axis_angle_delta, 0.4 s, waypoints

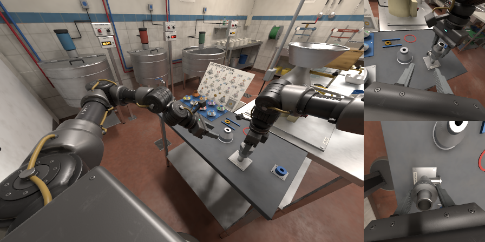R 581 -15 108, 0 0 -100, 100 -10 0, 57. L 523 140 178, 55 -61 -57, -74 -67 0, 49. Base. Camera 121 47 570, 64 42 -65, 55 -84 0

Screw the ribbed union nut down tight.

right position: 0.1 -0.1 0.0; rotation: -0.01 0.01 -1.00 51.6; gripper: 4.7
left position: 0.0 0.0 0.0
base: 0.0 0.0 0.0
